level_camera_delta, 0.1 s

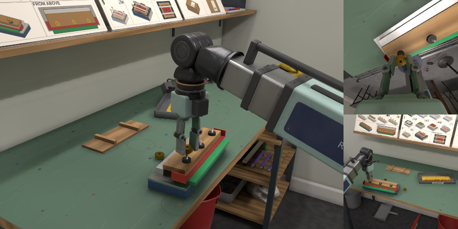R 48 359 728, 0 100 0, 80 0 60, 27. Base. Camera 469, 1 36 93, 100 -3 0

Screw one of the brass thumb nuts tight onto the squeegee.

R500503500500500500494 B500500500
